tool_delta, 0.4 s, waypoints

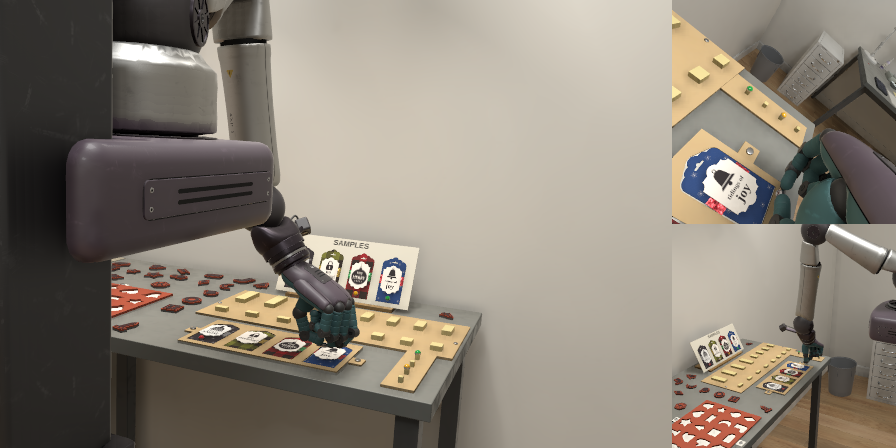R 3 322 884, 0 100 0, 93 0 -36, 0, tips 18 34 106, 19 55 108, 7 44 68, -10 42 60, -22 41 54. Base. Camera 348, 1 15 99, 100 -6 0

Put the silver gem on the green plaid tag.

R504379512500500500500t500502499i501498498m500500500r500500500l500500500 B500500500
